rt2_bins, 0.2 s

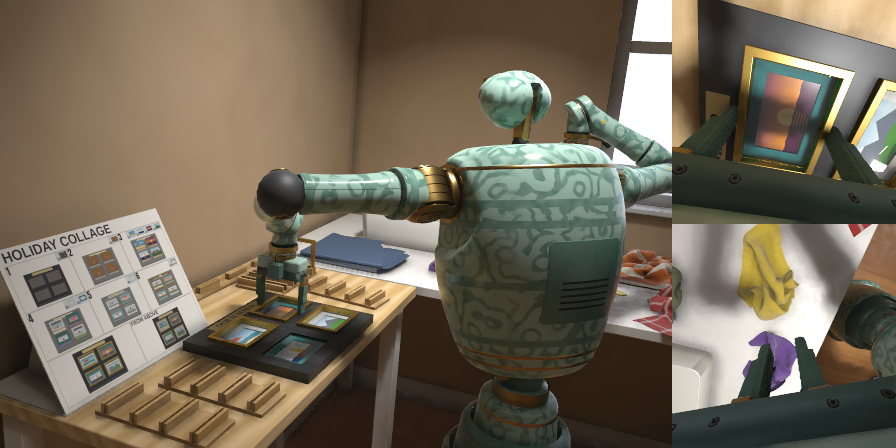R 321 -370 305, -1 1 -100, -96 29 1, 26. L 337 460 37, 0 0 -100, -73 -68 0, 98. Base. Camera -1041 946 605, 89 -40 -24, -40 -92 6

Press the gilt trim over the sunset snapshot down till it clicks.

0 128 128 128 128 128 128 195 128 128 131 128 128 128 51 128 128 128
